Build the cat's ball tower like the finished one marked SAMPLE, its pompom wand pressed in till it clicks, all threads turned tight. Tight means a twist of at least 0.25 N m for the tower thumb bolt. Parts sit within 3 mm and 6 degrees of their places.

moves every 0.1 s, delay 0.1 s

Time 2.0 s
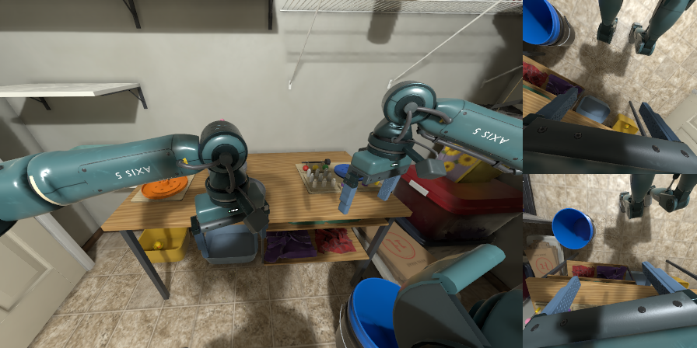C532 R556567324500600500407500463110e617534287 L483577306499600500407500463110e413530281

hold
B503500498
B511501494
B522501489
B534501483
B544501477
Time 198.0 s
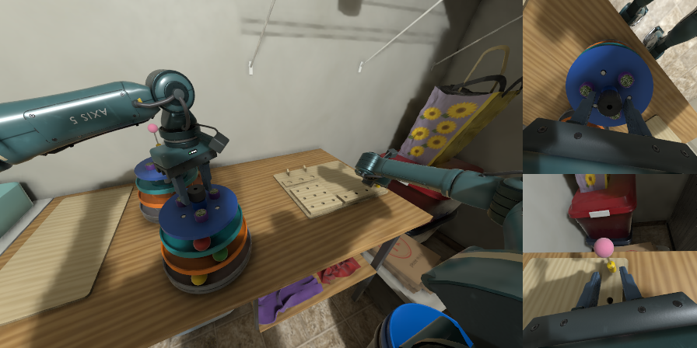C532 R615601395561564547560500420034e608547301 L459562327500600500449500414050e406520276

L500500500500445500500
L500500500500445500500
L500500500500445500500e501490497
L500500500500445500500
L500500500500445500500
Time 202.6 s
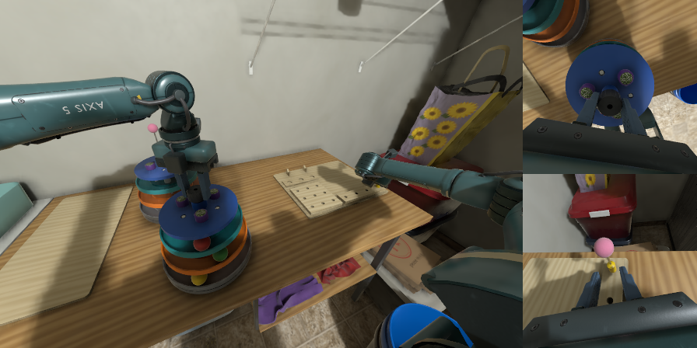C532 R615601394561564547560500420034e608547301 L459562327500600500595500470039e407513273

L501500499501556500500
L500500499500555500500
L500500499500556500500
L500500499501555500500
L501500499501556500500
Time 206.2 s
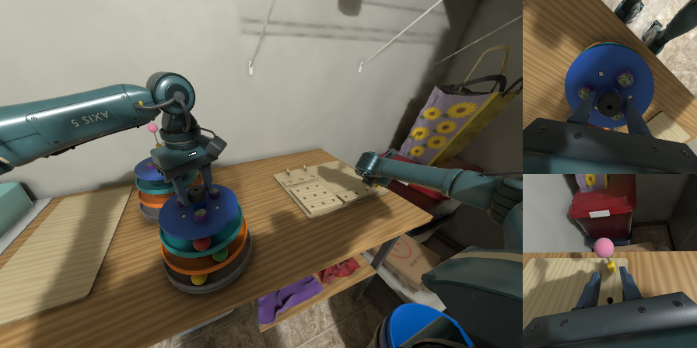C532 R615601394561564547560500420034e608547301 L459563327500600500441500419050e406521276

L500500500500445500500
L500499500500445499500
L500500500500445500500e501490497
L499500500499446500500
L500500500500445500500
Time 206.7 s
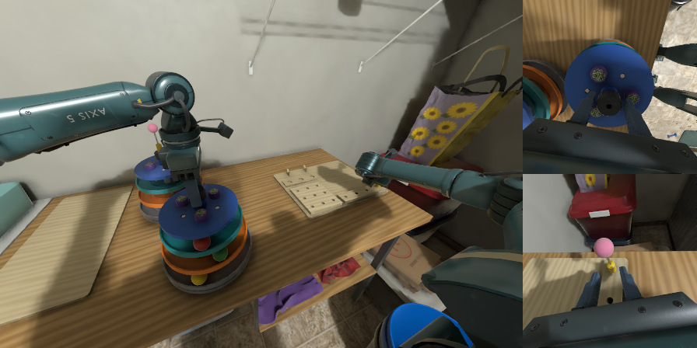C532 R615601394561564547560500420034e608547301 L459563327500600500535500406050e406517275

L500500500500444500500
L500500500500445500500
L500500500500445500500
L500500500500445500500
L500499501500445500500
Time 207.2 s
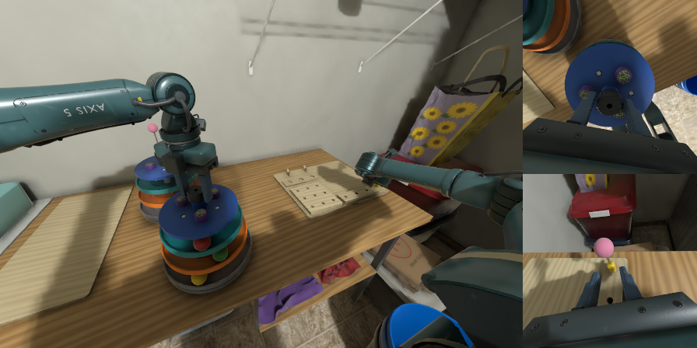C532 R615601394561564547560500420034e608547301 L459563327500600500597500477050e407513274

L500500500500444500500e503488496
L500500500500444500500
L500500500500445500500
L500500500500445500500
L500500500500445500500
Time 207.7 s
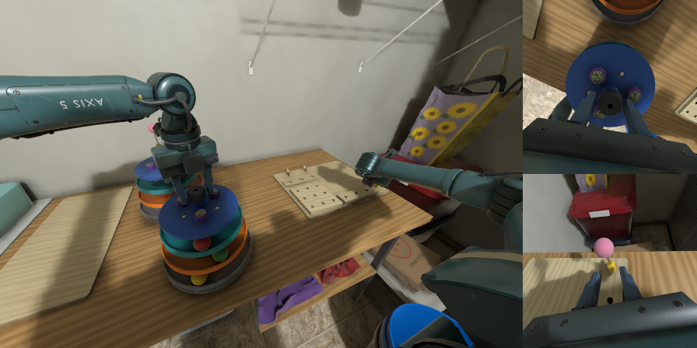C532 R615601395561564547560500420034e608547301 L459563327500600500573500569050e409508272

L500500500500444499500
L500500500500445499500
L500500500500445500500
L500500500499457500500
L500500500500477500500e505493498
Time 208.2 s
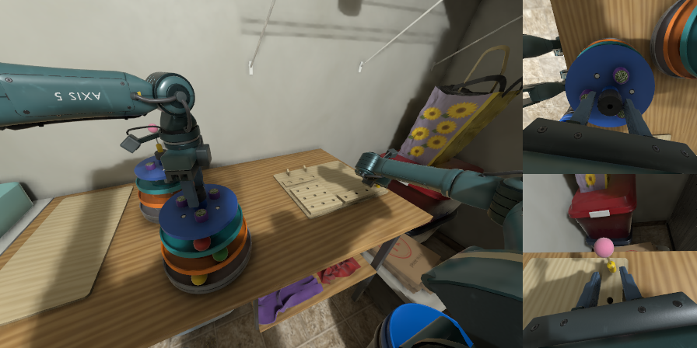C532 R615601394561564547560500420034e608547301 L459563327500600501493499600050e411503270

L499500500
hold
hold
L500500500500500500494
hold
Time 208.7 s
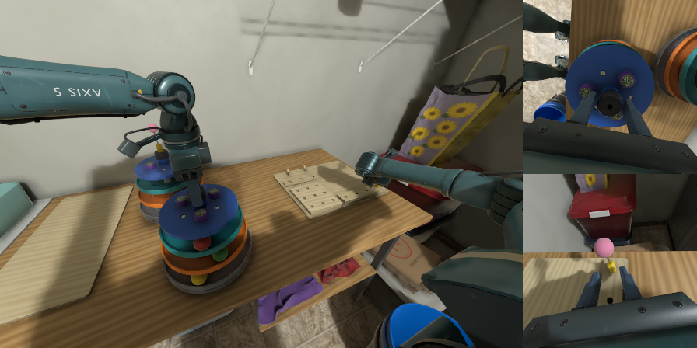C532 R615601394561564547560500420034e608547301 L459563327500600500463500593050e412501269

hold
L500500500500500500494
hold
L500500500499500500494
hold
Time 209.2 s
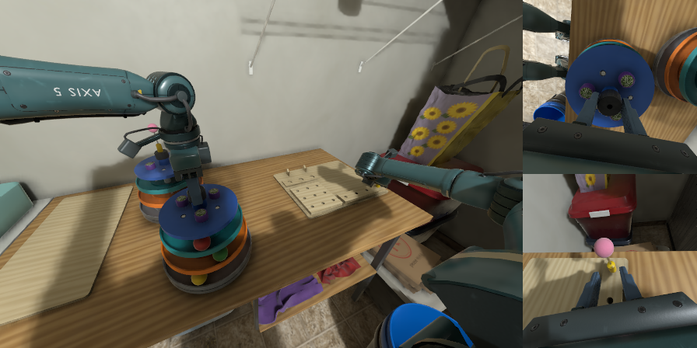C532 R615601394561564547560500420034e608547301 L459563327500600500463500593039e412501269

hold
R503505502 L500500500500506500500
R508513504 L500500500500516500500
R513515507 L500500500500530500500
R514511509 L500500500500543500500
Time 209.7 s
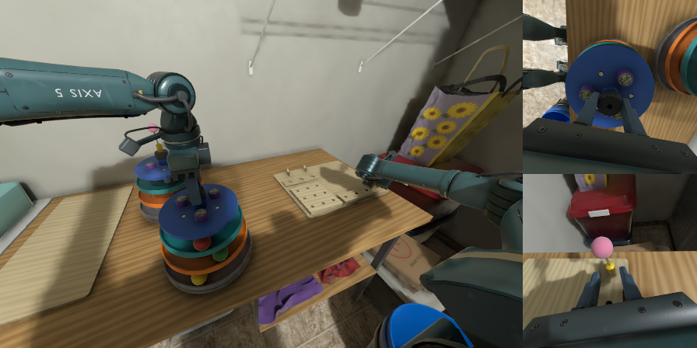C532 R617604396561564547560500420034e608547302 L459563327500600500478500597039e411502270

R511505508 L501500500500550500500
L501500500500554500500
L501500499500554500500
L501500499500555500500
L501500499500555500500
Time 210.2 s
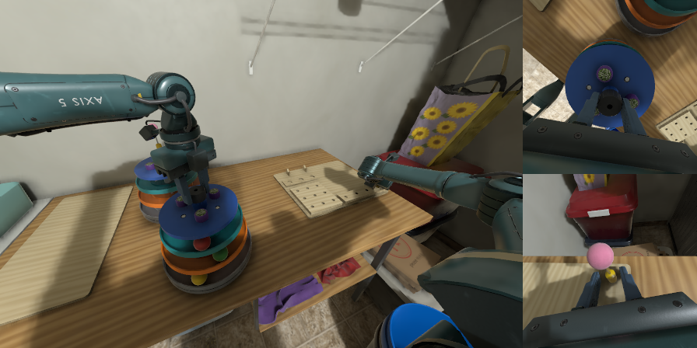C532 R621606398561564547560500420034e606548303 L459563327500600500563500577039e409507271

L501500499500555500500
L501500499500555500500e498507502
L501500499500556500500
L501500499500555500500
L500500499500554500500
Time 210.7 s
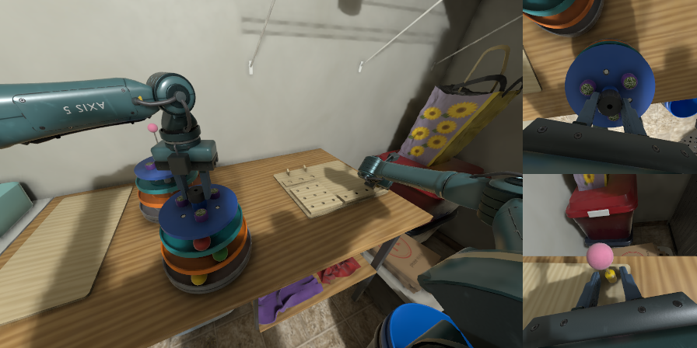C532 R621606398561564547560500420034e607548303 L459563327500600500600500490039e407512273

L500500499500555500500
L500500499501555500500
L500500499501555500500
L500500499500555500500
L500500499500555500500e499504501
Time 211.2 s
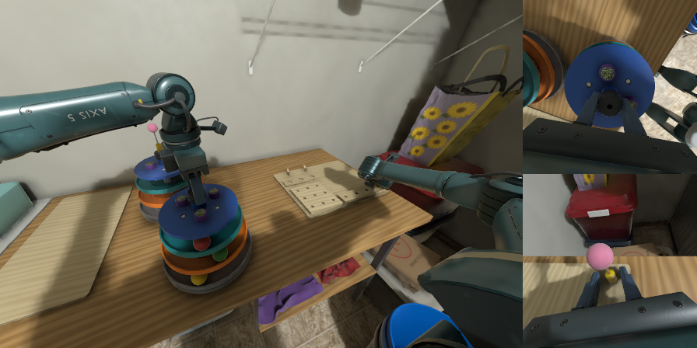C532 R621606398561564547560500420034e606548303 L459563327500600500547500412039e406517275

L500500499500555500500
L500500499500555500500
L500500499500555500500
L500500499501555500500
L500500499501555500500
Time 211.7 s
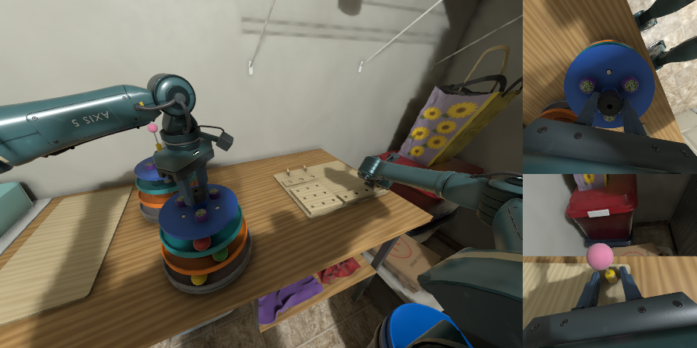C532 R621606398561564547560500420034e606548303 L459563327500600500454500411039e406520276

L501500500501555500500
L501500500500555499500
L501500500500550499500
L501500500500539499500
L501500500500531499500
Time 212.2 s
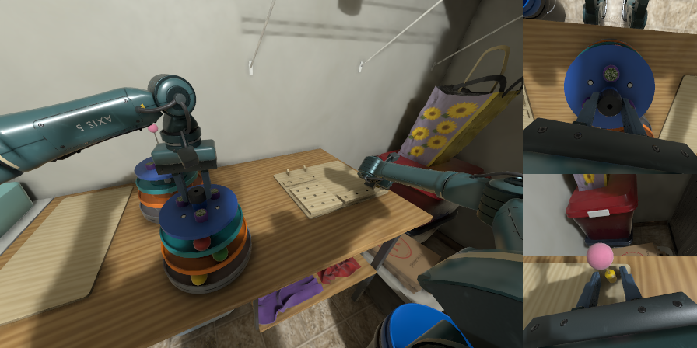C532 R621606398561564547560500420034e606548303 L459563327499600500401499484039e406524277

L501500500500528499500
L501500500500528499500
L501500500500529499500
L501500501501529499500
L502500501501528499500
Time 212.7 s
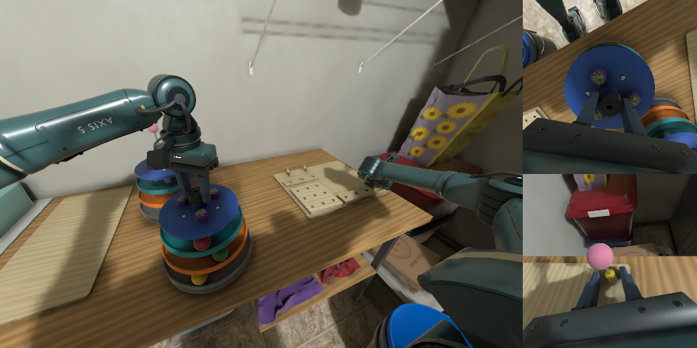C532 R621606398561564547560500420034e607548303 L459563327500600500405500532039e406525277

L501500500500524500500
L501500499500517500500
R501500500 L501500499500509500500
hold
hold
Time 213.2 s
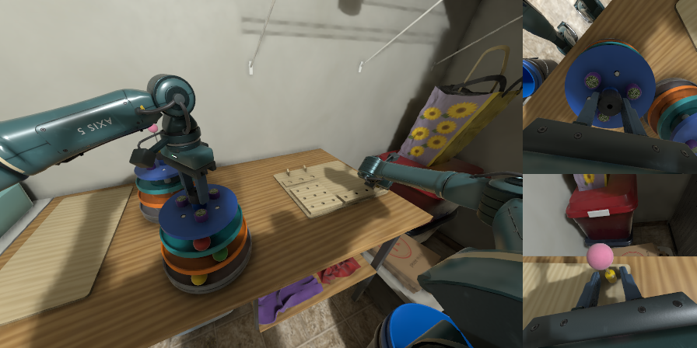C532 R621606398561564547560500420034e607548303 L459563327500600500418500557039e406526277

L501500500500502500504
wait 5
R500501501
hold
hold
hold
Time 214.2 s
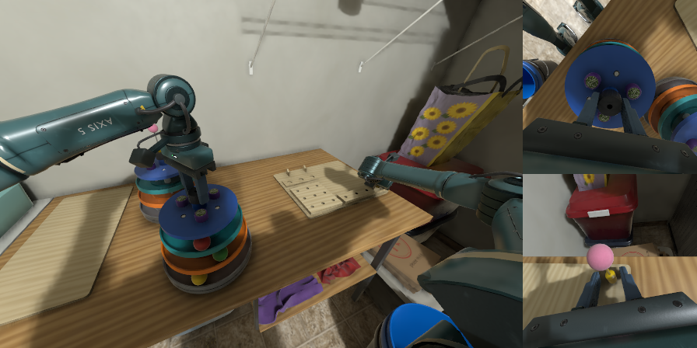C532 R621606398561564547560500420034e606549303 L459563327499600500419499558039e406526277

L501500500500503499500
L501500500500504499500
L501500500500505500500
L501500500500506500500
L501500500500506500500
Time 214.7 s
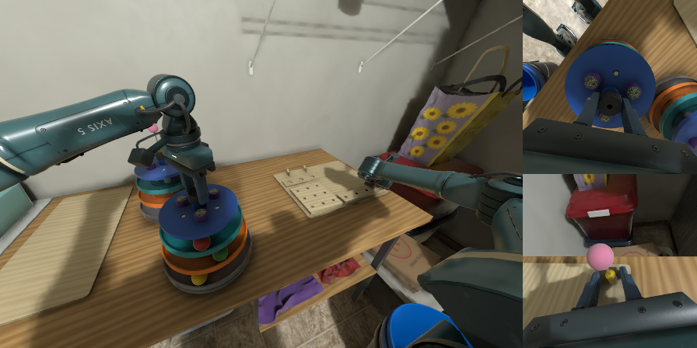C532 R621606398561564547560500420034e606549303 L459563327500600500420499561039e406526277

L501500499500505499500
L501500499500504500500
hold
hold
R501500500500500500466 L501500499500502500515
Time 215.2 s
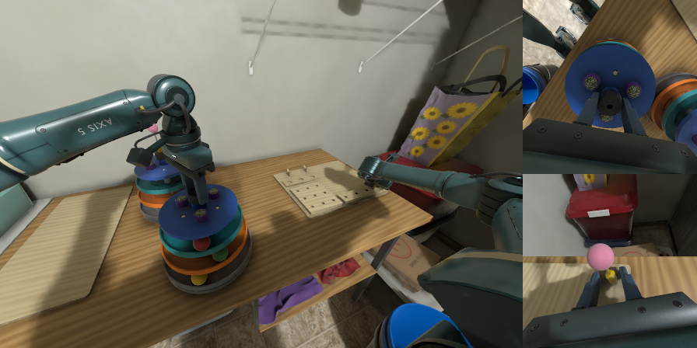C532 R621606398561564547560500420034e606548303 L459563327500600500423500563039e406526277

hold
hold
hold
R499500500
hold
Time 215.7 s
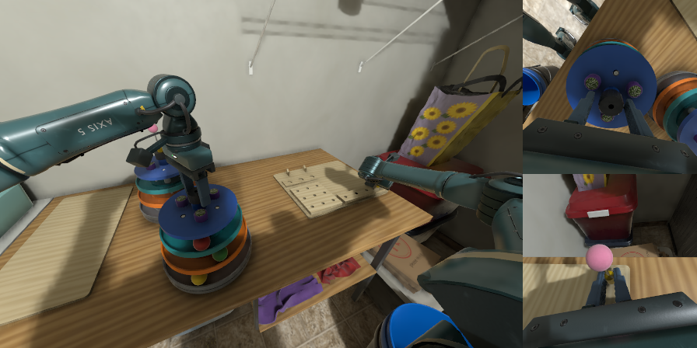C532 R622606398561564546560500420014e606549303 L459563327500600500424500565054e406526277

R498495500 L500495500
R497485500500499500500 L500485500e503489499
R488476496500496501500 L495478498500498500500e499486496
R472474489500492501500 L485478494500493500500e491488492
R461477483500490500500 L471482490500488500500e479489484
R453481480500489499500 L459488485500485500500e469487475
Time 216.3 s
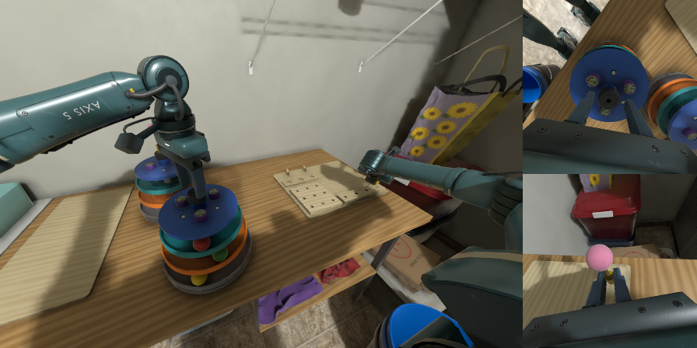C532 R616599396558564550565501424014e609546300 L457556326500600500421499562054e405522276

R451483479500488499500 L452492482500483500500e464490470
R450483479500488500500 L449494480499483500500e464497469
R451484479500489500500 L449495480499483500500e466500468
R450485479500489500500 L449495480500483500500
R449484479500488500500 L449494480500483500500
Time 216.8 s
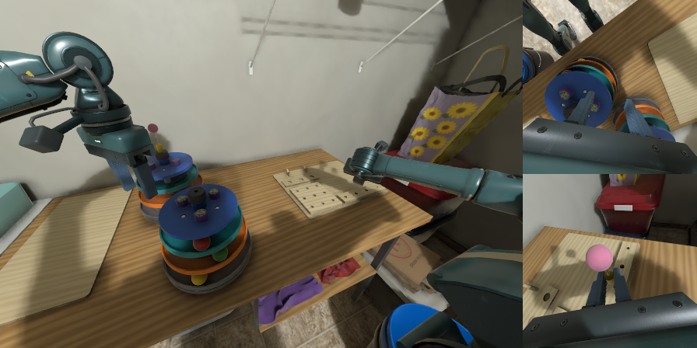C532 R591589386547564561579501439014e613544295 L433552316500600500407500537054e388519261

R450484479499488500500 L450494480499484500500e476498465
R450484479499488500500 L450495481499484500500e480494464
R450484479500489500500 L451496482500484500500e482497465
R449484479500489500500 L458500484500486500500
R449484479500488500500 L470505488500490500500
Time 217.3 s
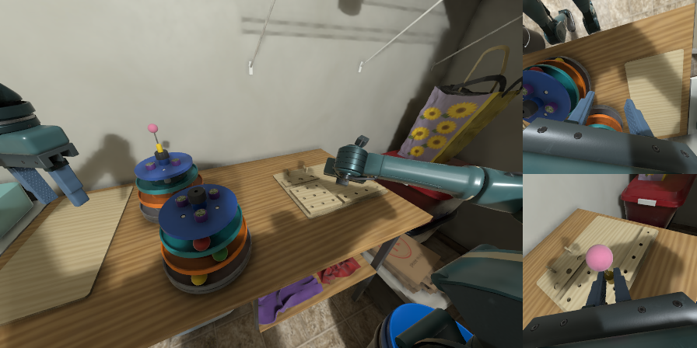C532 R565581374533564569590500457014e611543298 L407549306500600500400500507054e375518243

R449484479500488500500e484496520 L484507494500495501500
R450484479500488500500e481494522 L493504498500498501500
R450484478500489500500e477494523
R449484478500489500500
R449484478500488500500
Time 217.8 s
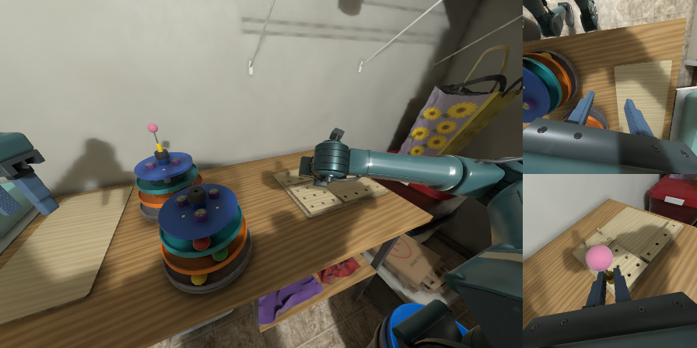C532 R538572363518564575597500477014e602541308 L398551303500600500400500498054e372520237

R450485479500488500500
R450484478500488500500
R449484478500488500500e461488522
R449484478500488500500e459481519
R449484478500488500500e457474515
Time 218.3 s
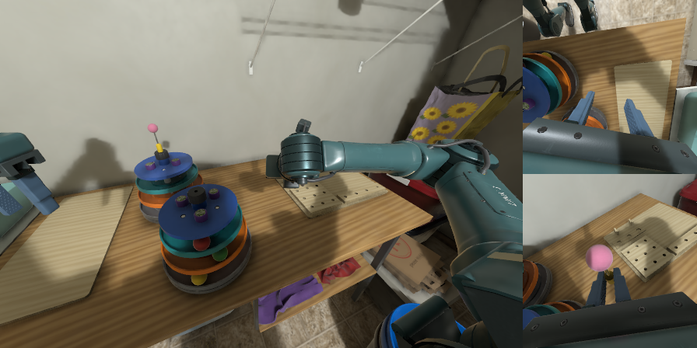C532 R512564352502564577600500498014e584538321 L398551303500600500400500498054e372520237

R449483477500489500500e460469512
R449483477499488500500e459471508
R449484477499488500500e460469503
R449484477500488500500e459473501
R450484477500488500500e459481500
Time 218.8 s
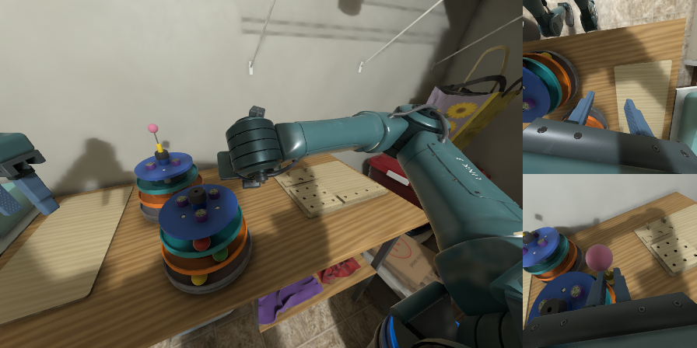C532 R485555340486564575598500518014e562523326 L398551303500600500400500498054e372520237

R450485477500488501500e460488499
R457490481500490501500
R469498486500493500500
R482502492500496500500
R492503497
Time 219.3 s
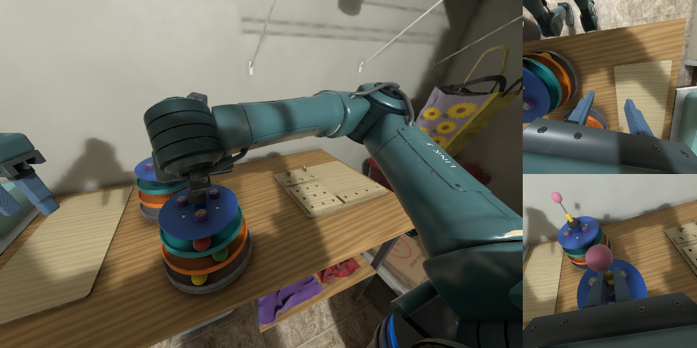C532 R462549329473564572593500536014e544516326 L398551303500600500400500498054e372520237

R498501499500499500500
hold
hold
hold
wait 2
R499506501
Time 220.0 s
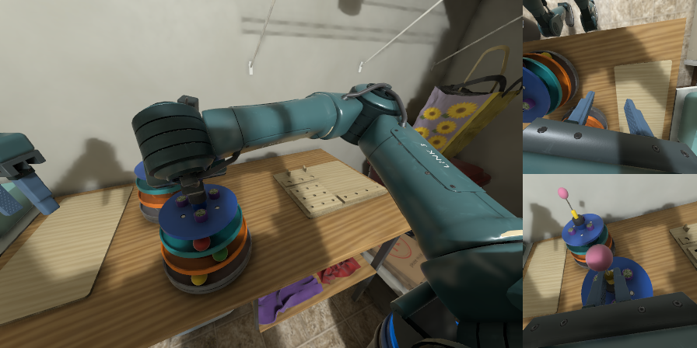C532 R460550328471564571593500538014e542517326 L398551303500600500400500498054e372520237

R498511501
R498513501
R499510500
R500508500
R500508500500500500500
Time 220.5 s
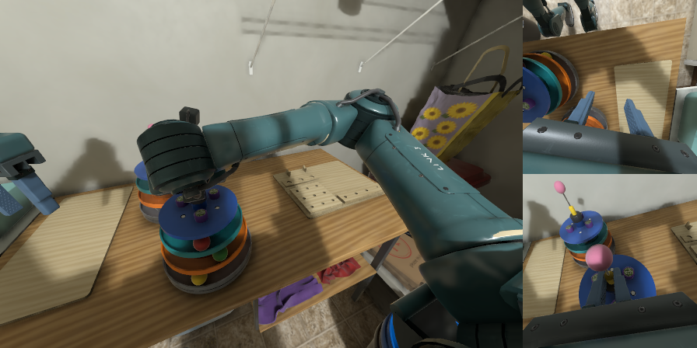C532 R459554329471563572593500537014e541519326 L398551303500600500400500498054e372520237

R500509500
hold
hold
R499504500
R499500500
R500496500
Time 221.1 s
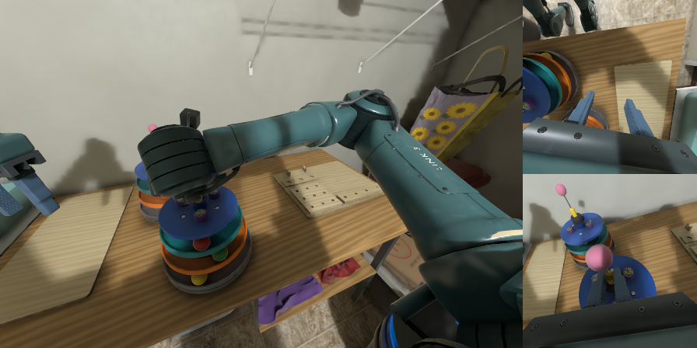C532 R459554329471562573593500537014e541519326 L398551303500600500400500498054e372520237

R500492500
R500493500
hold
hold
hold
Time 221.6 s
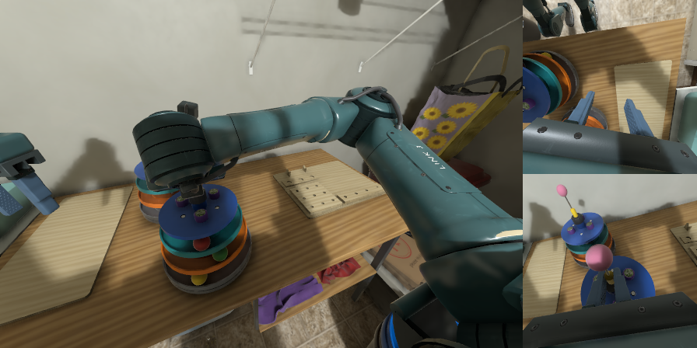C532 R459552329471564572593500537014e541518326 L398551303500600500400500498054e372520237

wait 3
R500505501
R500509501
R500511501
R500509500
R500507500
hold
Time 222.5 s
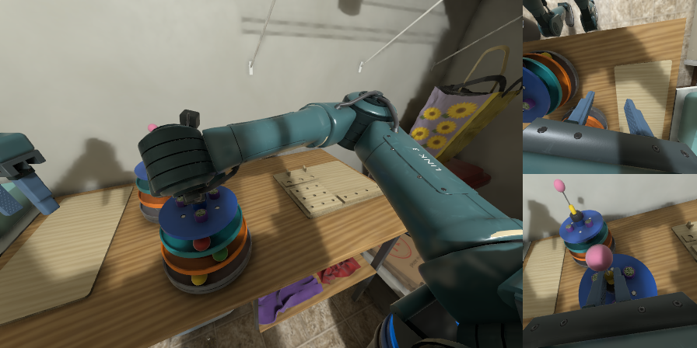C532 R459556329471564572593500538014e541520327 L398551303500600500400500498054e372520237

hold
hold
R500503501
R500506501
R500508500
R500511500
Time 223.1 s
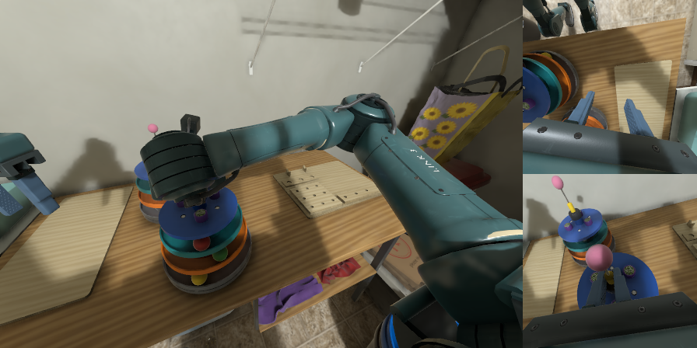C532 R459557329471563572593500537014e540521327 L398551303500600500400500498054e372520237

R500514501
R500516501
hold
R500516501
hold
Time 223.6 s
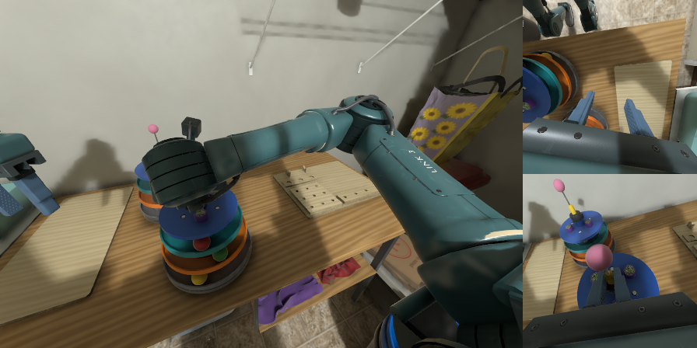C532 R459557329470562573593500537014e540521327 L398551303500600501400500498054e372520237

hold
R500512501
R501507501
R501503501e502496499
R501499501
R501498501
hold
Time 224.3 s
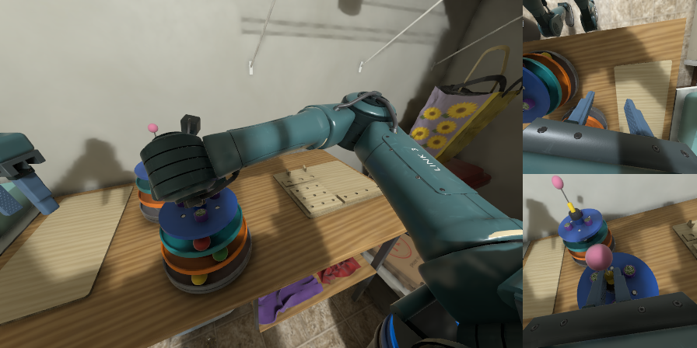C532 R459557329471563572593500538014e541520326 L398551303500600500400500498054e372520237

hold
R501498500500500500526
hold
hold
R500500500
hold
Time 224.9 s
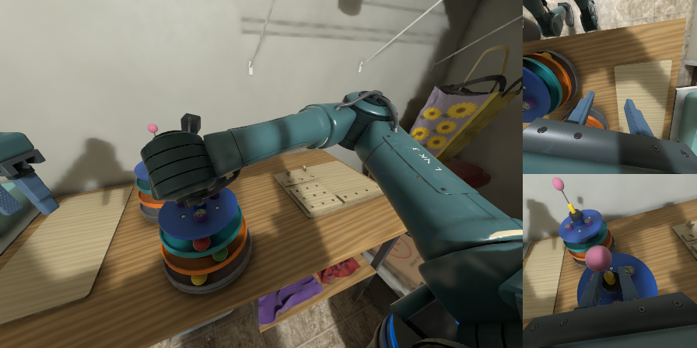C532 R459557329471563572593500538034e541520326 L398551303500600500400500498054e372520237

hold
R502499494
R506497484
R515494479498500499500
R526493483496500498500e518486497
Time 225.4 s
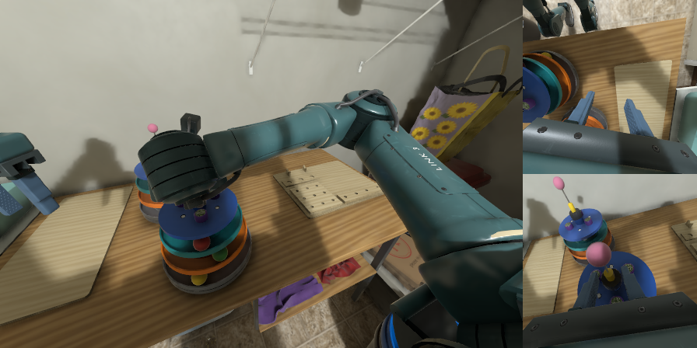C532 R460556326471563572593500538040e540519326 L398551303500600500400500498054e372520237

R536494496493500497500e537484496
R543495509491500497500e553495497
R544495521489500496500e559507497
R542493529489500495500e556511494
R537492533489500495500e547509491
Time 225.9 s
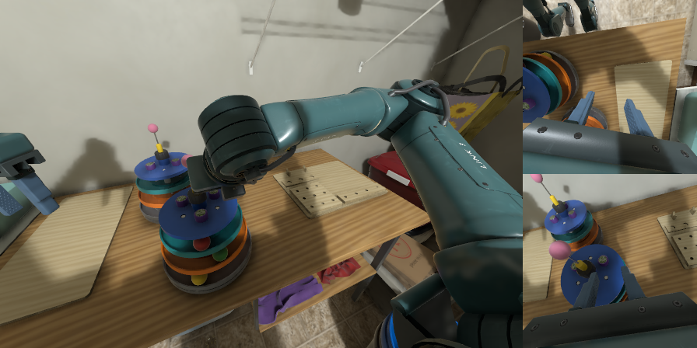C532 R479553326474573563593500538040e560516325 L398551303500600500400500498054e372520237

R534491535490500496500e539509490
R533490537490500496500
R534490537490500496500
R530492533491500496500
R524494526493501497500
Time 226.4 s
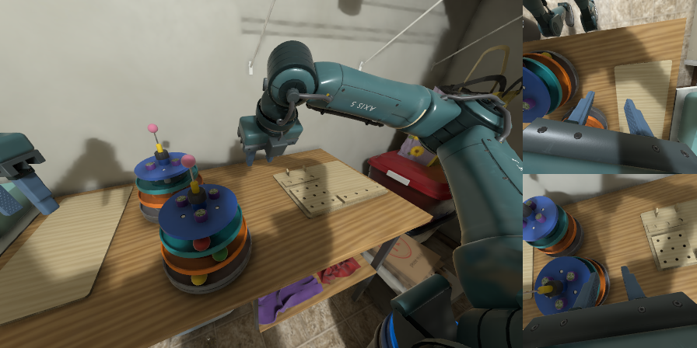C532 R497548344480586548593500538040e580521320 L398551303500600500400500498054e372520237

R514496516496500498500
R506498507
hold
hold
hold
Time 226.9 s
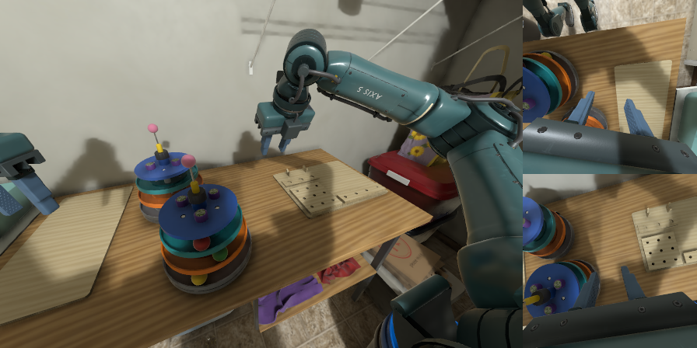C532 R504546352483589541593500538040e584522319 L398551303500600500400500498054e372520237

hold
hold
hold
hold
hold
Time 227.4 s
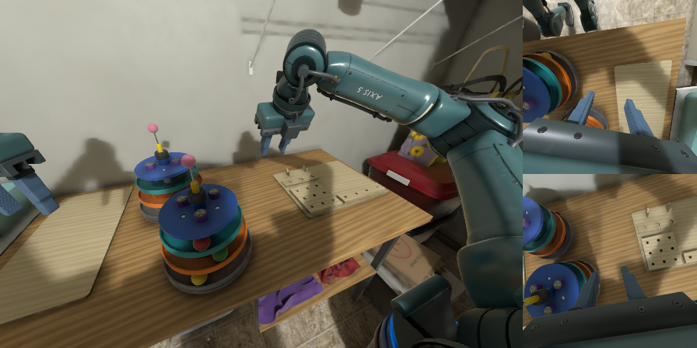C532 R504546352483589541593500538040e584522319 L398551303500600500400500498054e372520237

hold
hold
hold
hold
hold
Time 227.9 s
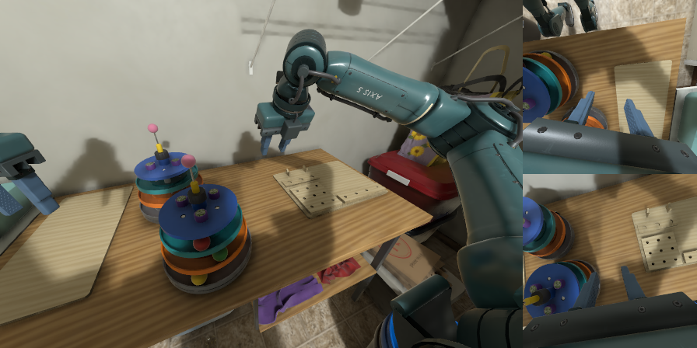C532 R504546352483589542593500538040e584522319 L398551303500600500400500498054e372520237

done
